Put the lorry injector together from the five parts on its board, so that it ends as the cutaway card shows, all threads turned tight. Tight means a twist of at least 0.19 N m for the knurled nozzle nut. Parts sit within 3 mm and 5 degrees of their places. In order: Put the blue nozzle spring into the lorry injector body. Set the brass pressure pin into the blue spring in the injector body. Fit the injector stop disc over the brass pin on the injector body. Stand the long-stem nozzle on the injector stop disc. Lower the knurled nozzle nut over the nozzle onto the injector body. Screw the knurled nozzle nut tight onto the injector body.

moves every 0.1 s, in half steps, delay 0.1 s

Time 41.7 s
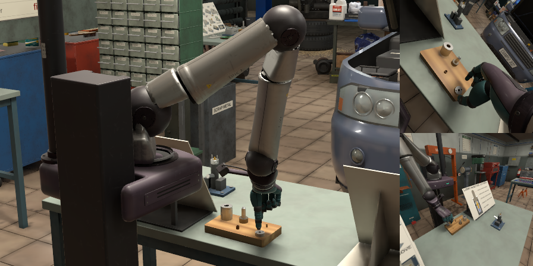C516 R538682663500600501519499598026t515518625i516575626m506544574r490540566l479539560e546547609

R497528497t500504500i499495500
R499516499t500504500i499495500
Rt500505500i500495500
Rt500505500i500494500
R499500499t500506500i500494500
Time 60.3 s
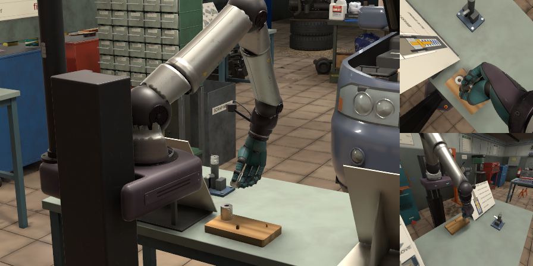C516 R523660694452564440507571570017t515528625i522559626m504562626r487554622l472555609e527541651

R488480519463508525500
R488480519463508525500
R488480516461506527500
R487478517461506527500
R487478517463508525500
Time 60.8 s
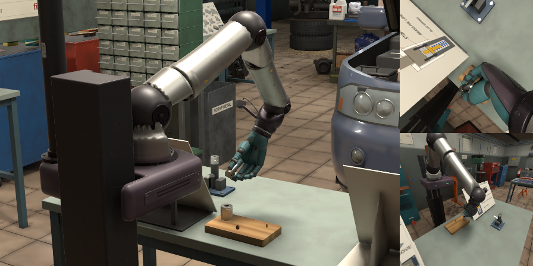C516 R520654698438533429494589546017t515528625i522559626m504562626r487554622l472555609e528554661

R488478516461508524500
R486478517463508525500
R487478517470506521500
R485476516479504514500
R489482509488502508500m501494497
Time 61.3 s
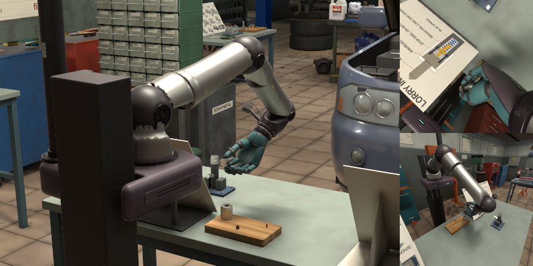C516 R517648703431503428481596523017t515528625i522559626m504562626r487554622l472555609e528569668

R494490503
hold
hold
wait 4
R500500494
hold
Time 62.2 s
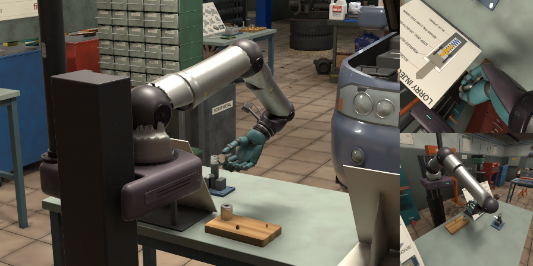C516 R516647704431500428479596520017t515528625i522559626m504562625r487554622l472555609e527570668

hold
hold
Rt503515496
hold
hold
R498496511504500498500
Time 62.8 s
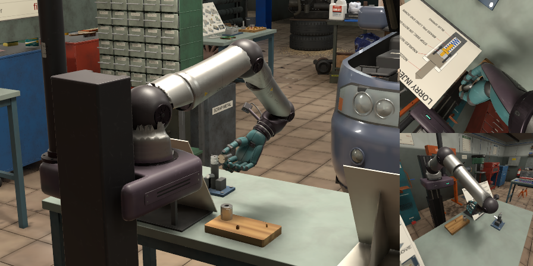C516 R516647703431500428479596520017t516528625i522559626m504562625r487554622l472555609e527570668

R495494528507498495500
R493492548517496488500
R491492557526496481500
R491490560536494476500
R491488557539494473500
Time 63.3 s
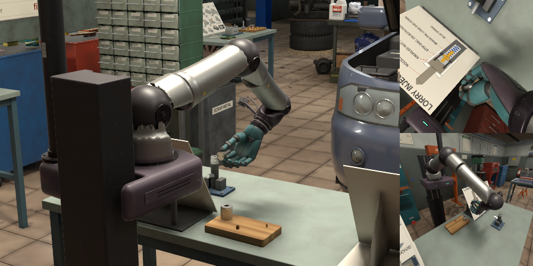C516 R515647713433515427487594531017t516528625i522559626m504561625r487554622l472555609e523566671

R491488554539494473500
R492488553537494472500
R491488554539494473500
R492488553539494473500
R492490553539494473500
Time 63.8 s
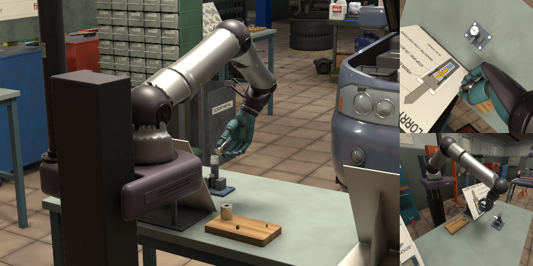C516 R513646727445552435505580560017t516528625i522559626m504561625r487554622l472555609e518554670

R489490553537494472500
R489490553537494475500
R491490551539494473500
R489490550539494473500
R489490550539494473500
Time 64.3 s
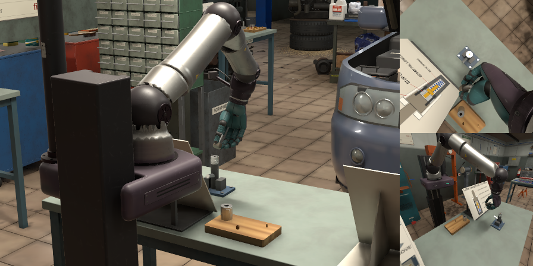C516 R512645741462579452516557580017t516528625i522559626m504561625r487554622l472555609e511544668

R489490550539494473500
R489492550539494473500
R489494550539494473500
R489498550537494475500
R489504547537494475500
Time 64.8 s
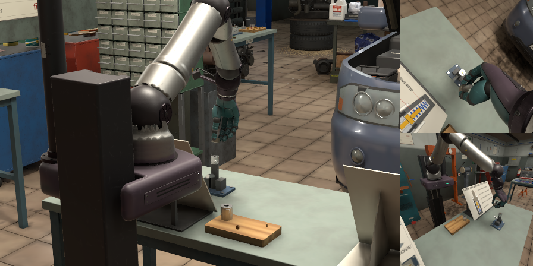C516 R510645754482595476521527594017t516528625i522559626m504561625r487554622l472555609e504537668

R490516543536494473500
R491538536534496475500
R493556529530496479500
R496560516
R500550506508498494500
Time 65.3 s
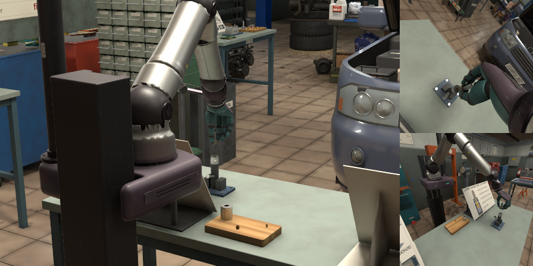C516 R509653763499600498520502598017t516528625i522559626m504561625r487554622l472555609e496540673

R501528499
hold
hold
R500500497t501516496i498489496m500495499
hold
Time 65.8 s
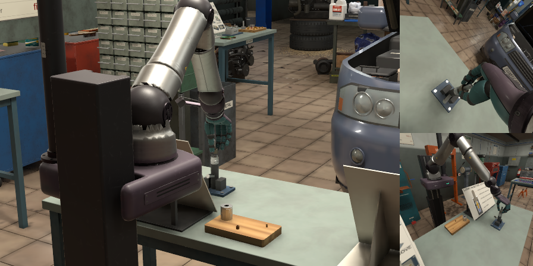C516 R509658763500600500519500598017t516528625i522559626m504561625r487554622l472555609e496542675

hold
hold
hold
hold
R500496497
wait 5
Rt500516495m501495497
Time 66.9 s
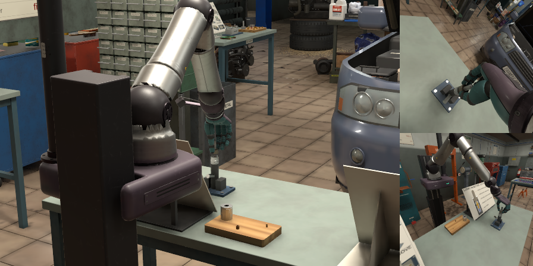C516 R509658763500600500519500598018t515527625i521559626m504561626r487554622l472555609e496542675

R501500496503502500500
R501502496504502501500
R501506496
R501506496
R500506497
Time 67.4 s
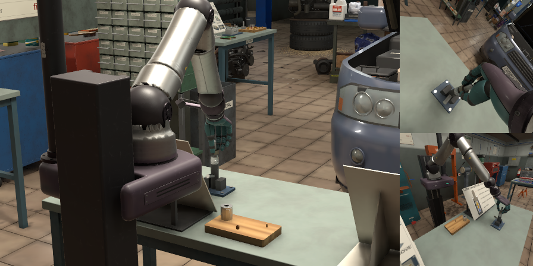C516 R509659763500600502520499598018t514527624i521559626m505562625r487554622l472555609e496543675

R500504497
R500504497
R501504499
R501504499
hold
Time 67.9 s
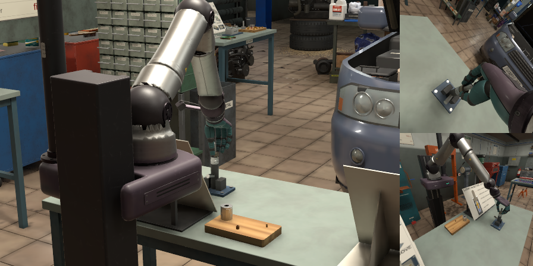C516 R509661763500600502520499598018t514527624i521559626m505562625r487554622l472555609e496544676

R501500496t503516496i500490497
hold
hold
R500498497
hold
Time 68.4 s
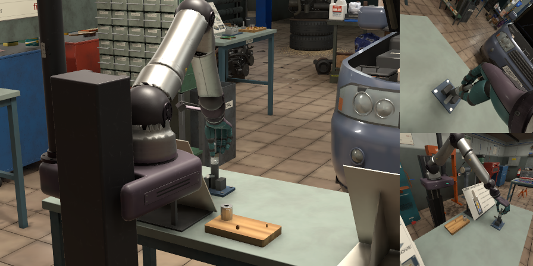C516 R509661763500600502520498598018t515528624i522559626m505562625r487554622l472555609e497544676

hold
Rt501508498i499495498m500497499
Rt500501500i500501500m500499500
Rt500498500i500502500m500502500r500502500l500502500
Rt500496500i500504500m500504500r500505500l500505500
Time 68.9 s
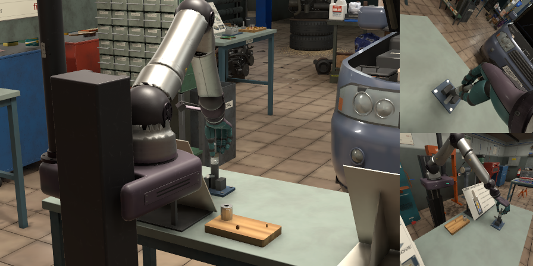C516 R509661763500600502520498598021t515526625i522561626m505563626r487554622l472556609e497544676

Rt500491499i500515499m500511499r500517500l500512500
Rt500487500i500518499m500514500r500519500l499518501
Rt500493500i500513499m500510500
Rt500498500i500504500r500509500l500512500
Rt500502500l501506499
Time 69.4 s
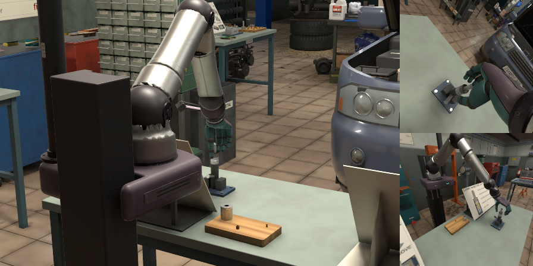C516 R509661763500600502520499598046t515516624i521578626m505577625r487576622l471577610e496544676

hold
hold
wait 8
R500484497t500493500i500507500m499508500r500508500l501506501
R501466496
R504436493l501504500
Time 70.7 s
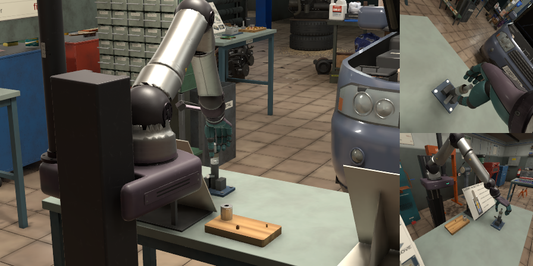C516 R509659763500600502520498598055t515512625i521582626m504583625r487583622l473584610e496542675

R509416481500498500500m500502500l500503500
R525422452500494500500
R544448418500490500500t500499500
R557488395499486501500
R560516389499484501500
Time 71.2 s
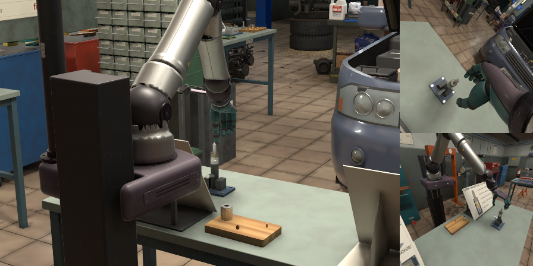C516 R516646751500600501515499599060t515509625i521584626m504584625r487585622l472587610e506531661

R558538390499482501500
R553546390500480500500
R534548387500480500500
R513544381500480500500
R487540379499480501500
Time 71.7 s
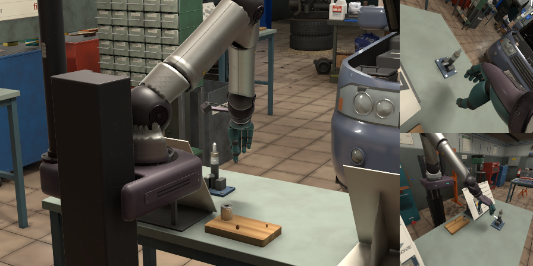C516 R525656726500600501500499600060t515509625i521584626m504584625r487585622l472587610e528535642

R474538378499482501500
R466536378499482501500
R463536381500482500500
R466546392500484500500
R471554411499486501500
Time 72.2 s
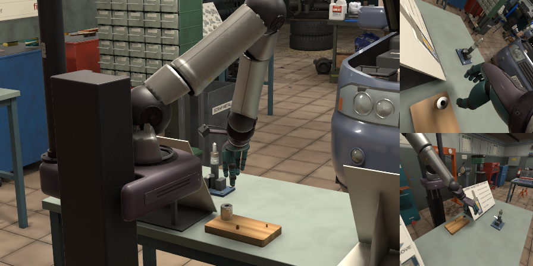C516 R518666697500600501485499599060t515509625i521584626m504584625r487585622l472587610e538538627

R482554443
R490544472
R495528490499498499500
hold
hold
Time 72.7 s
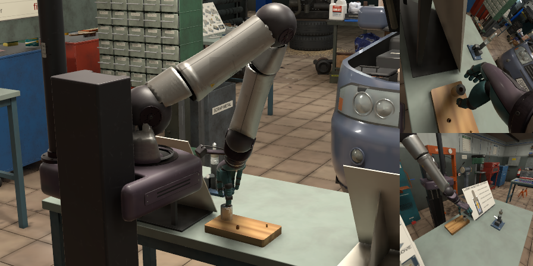C516 R516673692500600500482500598060t515509625i521584626m504584625r487585622l472587610e542544627

hold
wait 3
R499500501
hold
hold
hold
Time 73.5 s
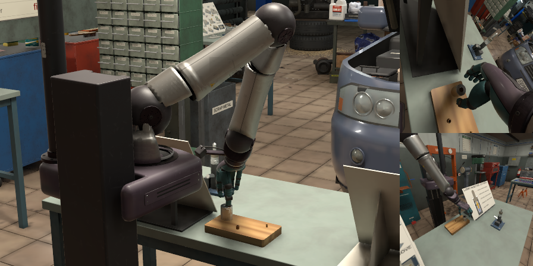C516 R516674692500600500482500598060t515509625i521584626m504584625r487585622l472587610e541544628

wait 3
R498514496t500505500i500496500m500495500r500495500l500497500
R498530496
R498536496501502501500i500495500m500495500r500495499l500497499
R497530497t500504500i500495500m500495500r500495500l500497499
R498518496t500504500i500495500m500495500r500495500l500497500
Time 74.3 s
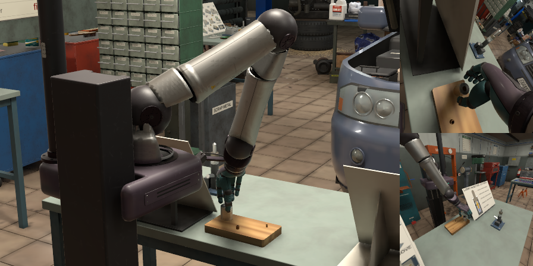C516 R516680692499600500483500598047t515515625i521577626m504577625r487578622l473582609e543549630

Rt500504500i500494500m500495500r500495500l500495500
Rt500504500i500494500m500495500r500495500l500494500
Rt500504500i500494500m500495500r500495500
Rt500504500i500494500m500495500r500495500l500495500
Rt500505500i500493500m500495500r500495500l500495500
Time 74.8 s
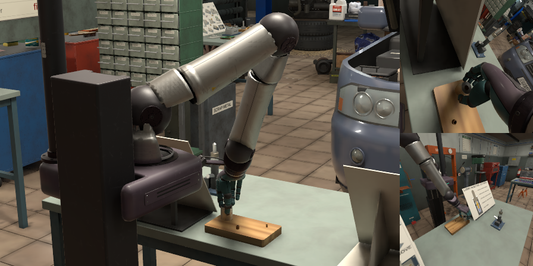C516 R516680692499600500483500598034t515520625i521569626m504570625r487571622l472575609e544550631

Rt500505500i500493500m500495500r500495500l500495500
Rt500505500i500498500m500495500r500495500l500495500
Rt500501499i499497499m500499499r500494500l500494500
Rt500507498i499494498m500499499r500493500l500491500
Rt501512497i499492498m500498499r500495500
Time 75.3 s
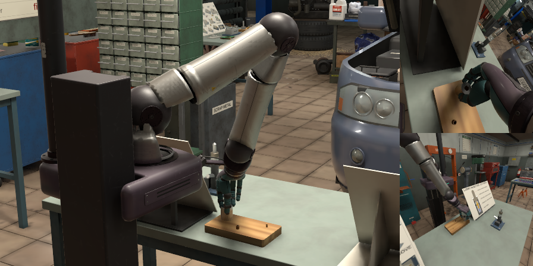C516 R516680692499600500483500598028t515522624i521565626m504567625r487562622l472566609e544550631

Rt501514497i500492498m500497499
Ri500492498
Ri500491498m500496499
hold
Rt501513497
Rt501514497
R500496500m501496498
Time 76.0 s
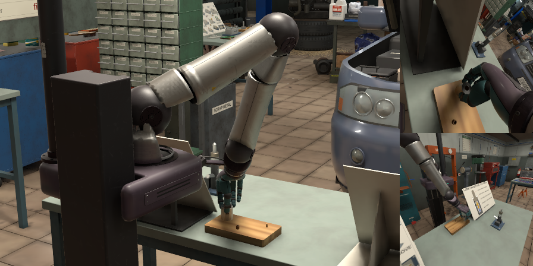C516 R516680692499600500483500598026t515525624i522564626m503567625r487559622l472561609e544550631

R500484500i499491497
R499468501
R496440510500498500500
R497416527500496500500
R492412558500494500500
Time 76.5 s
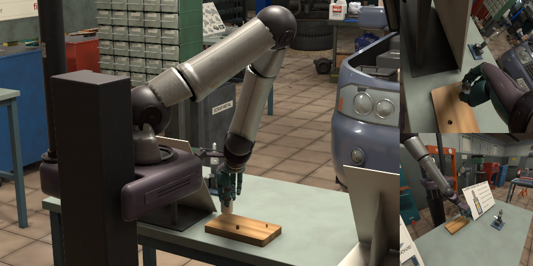C516 R516669695499600500481500598026t515525624i522564626m504567625r487559622l472561609e541543627

R491418587500490500500
R487428605500488500500
R487430611500486500500
R486430612501486499500
R487430611501486499500
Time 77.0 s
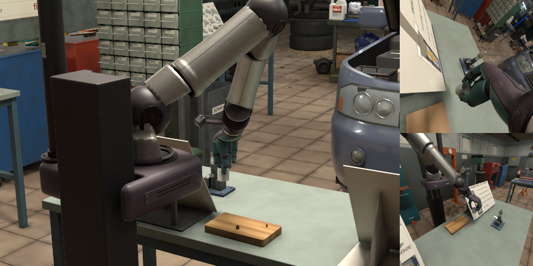C516 R513653719500600500471500596026t515525624i522564626m504567625r487559622l472561609e537539631

R487430611503488500500
R487430611501488501500
R487436614501488501500
R486444615500486500500
R486464615501488499500
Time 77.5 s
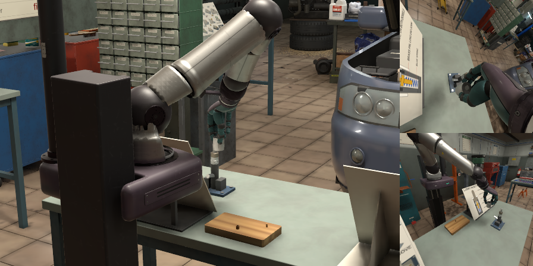C516 R511640743499600500463500593026t515525624i522564626m504567625r487559622l472561609e535544643

R487486611501488499500
R491510590
R494526562
R496540531503498500500
R499548513
